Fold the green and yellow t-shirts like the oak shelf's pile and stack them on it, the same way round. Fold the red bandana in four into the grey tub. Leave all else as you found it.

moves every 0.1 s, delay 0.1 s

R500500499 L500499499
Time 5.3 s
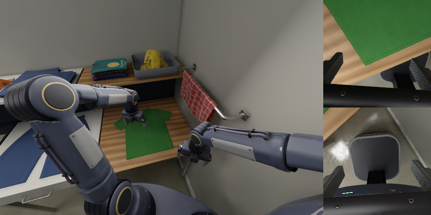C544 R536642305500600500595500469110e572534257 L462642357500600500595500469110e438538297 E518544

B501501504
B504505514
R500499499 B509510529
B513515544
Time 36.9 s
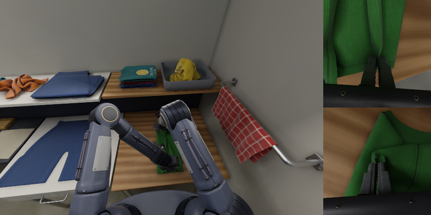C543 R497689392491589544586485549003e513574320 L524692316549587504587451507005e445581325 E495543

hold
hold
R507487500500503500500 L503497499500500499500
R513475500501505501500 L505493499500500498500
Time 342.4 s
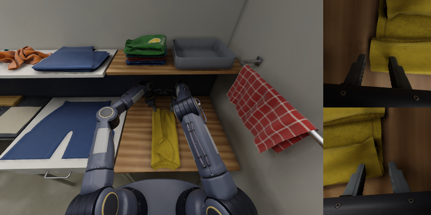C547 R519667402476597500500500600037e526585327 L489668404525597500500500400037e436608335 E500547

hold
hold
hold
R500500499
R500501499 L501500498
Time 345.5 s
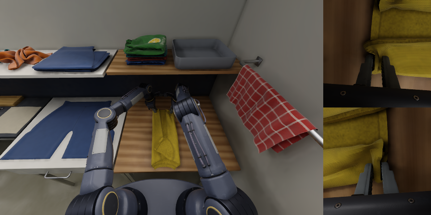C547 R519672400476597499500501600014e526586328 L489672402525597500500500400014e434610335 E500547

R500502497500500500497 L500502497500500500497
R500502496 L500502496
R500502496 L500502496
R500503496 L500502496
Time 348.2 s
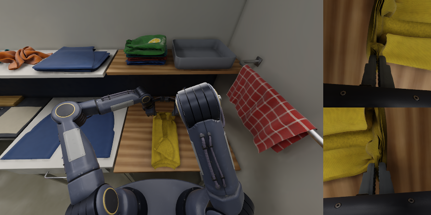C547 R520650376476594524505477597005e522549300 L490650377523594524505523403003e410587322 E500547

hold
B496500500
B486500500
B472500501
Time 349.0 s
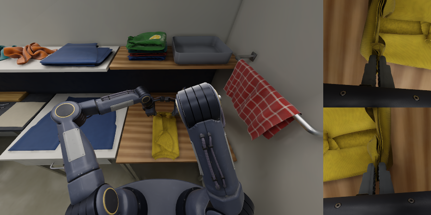C547 R520651375476594523505477597005e523549295 L490651376523594523505523403003e410586318 E500547

B437499501
B440500501
B448500501
B456499501
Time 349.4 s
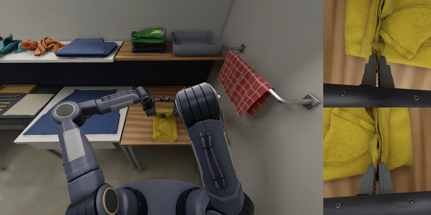C547 R520650376476594523505477597005e522549300 L490650377523594524505524403003e410587322 E500547

B469499500
B484500500
hold
hold
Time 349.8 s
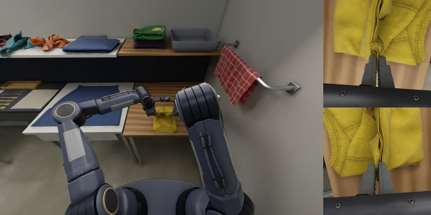C547 R520650377476594524505477597005e522549301 L490650378523594524505524403003e410587323 E500547

hold
hold
L500498498
hold
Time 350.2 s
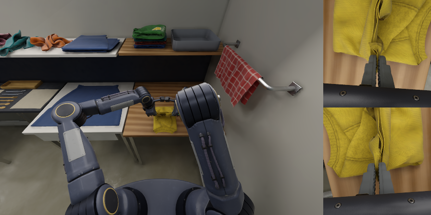C547 R520651376476594523505477597005e522549300 L490651377523594524505523403003e410587322 E500547

hold
R501500498 L500500498
R502504493502501500500 L501504493502500500500
R502509487504501500500 L502509487504499500500
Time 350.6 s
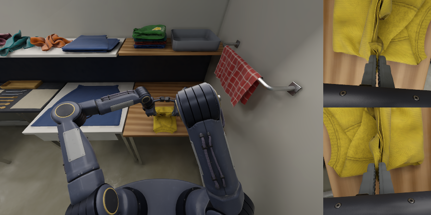C547 R520651376477594524505477597005e522549300 L490651377523594524505524403003e410587322 E500547

R502512485505501500500 L502513484505499500500
R503513485505502500500 L501513485504499500500
R503514486505502500500 L501514486504499500500
R502515487505502500500 L502514486505499500500
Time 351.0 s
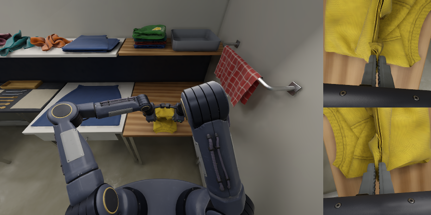C547 R521655371477593530507471596005e525547298 L490656372523593529506529404003e408585320 E500547

R502515487505501500500 L502515487505499500500e497504500
R501515487505501500500 L502514488505499500500
R501515488505501500500 L501515488505498500500
R501515489505502500500 L502515489505499500500
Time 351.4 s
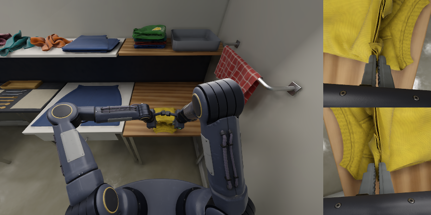C547 R521663365478590538509464593005e532545299 L491663366523590537508536407003e407586320 E500547

R501509492 L501510492503499500500
hold
hold
hold
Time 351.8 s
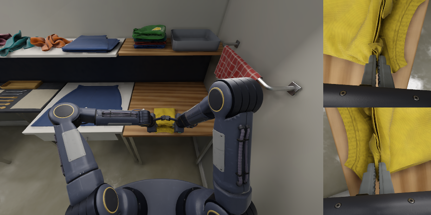C547 R521666363478589541511460591005e544545302 L491666363522589540509539408003e407587320 E500547

hold
hold
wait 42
R501501497495498501500 L500501497
R501502494491497502503 L500502494501500500510
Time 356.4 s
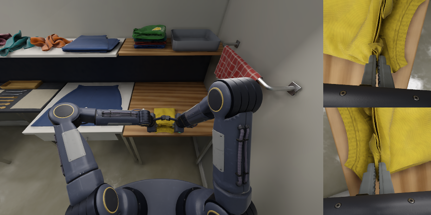C547 R521666363478589541511461591005e544545302 L491666364522589540509539408003e407587320 E500547

R500500494492497502500 L500501495501500500505
R501500496495499501508 L500500497500500500510
R501500498497499501500 L501499498500500500500
R500499499497499501506 L500499498500500500511
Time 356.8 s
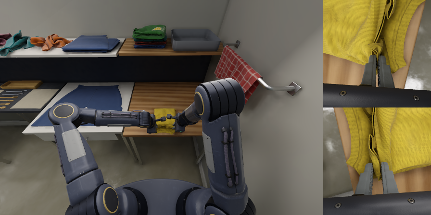C547 R522667361475592532509470595013e534546301 L491667362522589541509540409003e407587320 E500547

R501499499497499501500
R500499497496499501500 L500499497
R500500489495499500500 L500499490498501500500
R500499481493498500500 L500499483496501500500
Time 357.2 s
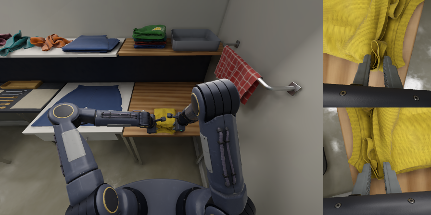C547 R522667361473593526507475597019e532547302 L491667362522589540509539409020e407587320 E500547

R500499478492497500500 L500499478495501500500
R501498482492496500504e491501496 L501498479495500500504e497500498
R501495489494495500500e491501498 L500494484493496498500
R501490496495493499507e494500498 L499490489492493497507
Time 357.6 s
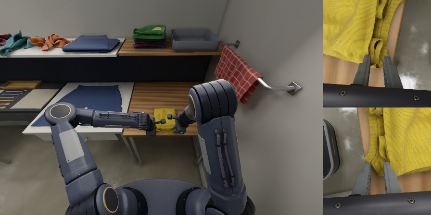C547 R521666354473595515504485599019e530547300 L491666354523591535508534406020e406585319 E500547

R502484501496491499500e498499498 L497485493492491497500
R503480502496490500503e500498497 L496481494491491497507
R504475504496491500500 L494475495491491497500
R504475505497492499500 L494474497492491497500
